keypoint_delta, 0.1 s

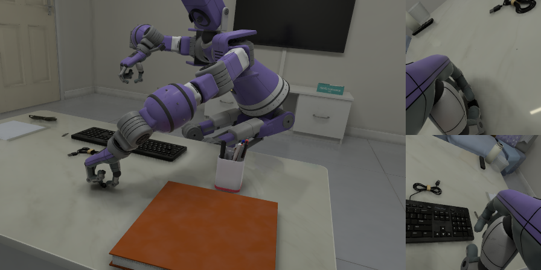R -281 228 1273, 0 100 0, -80 0 -60, 12, tips 17 28 106, 17 67 108, 6 43 74, -10 40 66. L -247 438 775, 0 100 0, 96 0 -28, 4, tips 18 -32 107, 18 -59 108, 7 -43 70, -10 -40 62. Camera 890, 3 32 95, 100 -8 0

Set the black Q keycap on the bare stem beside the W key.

R500500500504500502496500497t500500500i500499500m500500500r500500499 L500495500496500501504500499t500497499i501504498m500500497r500499498
